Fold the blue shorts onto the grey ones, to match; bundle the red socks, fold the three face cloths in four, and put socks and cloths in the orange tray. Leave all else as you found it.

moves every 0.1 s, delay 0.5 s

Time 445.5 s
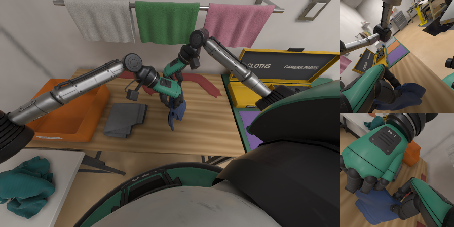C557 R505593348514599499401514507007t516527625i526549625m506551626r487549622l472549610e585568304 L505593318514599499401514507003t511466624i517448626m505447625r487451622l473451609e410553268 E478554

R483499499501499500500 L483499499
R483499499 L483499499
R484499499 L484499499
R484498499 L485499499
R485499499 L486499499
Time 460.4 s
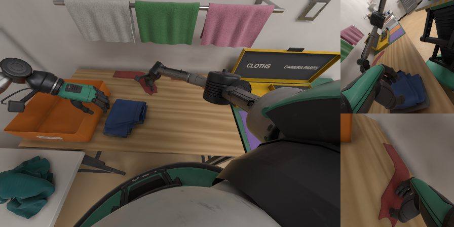C557 R470636392500600500450500587040t515520624i521574625m504574625r487575621l473576609e542563316 L429596315504600501401504485040t515481624i521426625m504426625r487425622l472424609e382547233 E478554

Ri500501501
hold
hold
hold
hold
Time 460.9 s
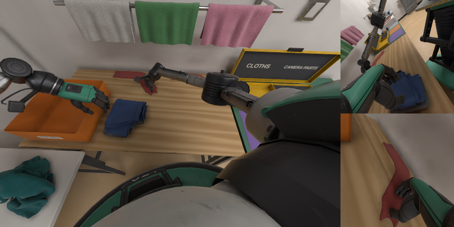C557 R469637392500600500451500587039t515519624i521574625m504574625r487575621l473576609e541564316 L429596315504600501401504485040t515481624i521426625m504426625r487425622l472424609e381547233 E478554

R500501500i500500499
hold
R500502499
R502501498
R506501496500499500500
R511502494
R513502492500499500500
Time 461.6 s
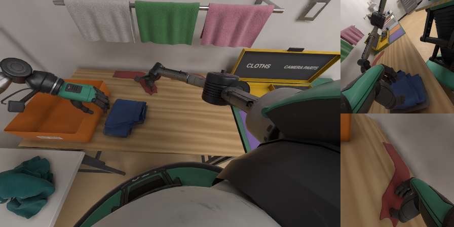C557 R469637392500600500451500587039t515519624i521574625m504574625r487575621l473576609e541564316 L429596315504600501401504485040t515481624i521426625m504426625r487425622l472424609e382547233 E478554

R514502491
R515502491i500500501
R516502491499499499500
R517502490499498499500
R518502490
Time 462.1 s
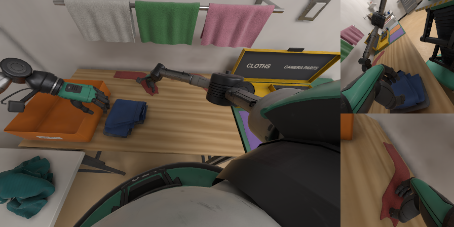C557 R473637390500600501450499586039t515520624i521574625m504574625r487575621l473576609e548565316 L429596315504600501401504485040t515481624i521426625m504426625r487425622l472424609e382547233 E478554

R519502490499499500500i501498500
R519502489499498500500
R519503488m501500500
R520502488499499500500
R521502488499498499500
